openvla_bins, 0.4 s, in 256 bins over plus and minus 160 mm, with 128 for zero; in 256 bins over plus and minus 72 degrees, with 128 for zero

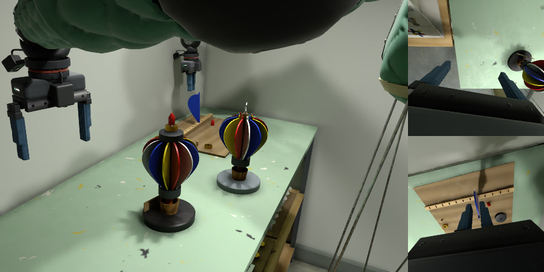R -56 -213 1591, 0 94 33, 39 -31 87, 17. L -267 12 649, -5 93 35, 61 -25 75, 110. Base. Camera 547, 6 -93 -35

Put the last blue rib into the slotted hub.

128 128 128 128 128 128 40 128 128 128 128 128 128 255 128 128 128
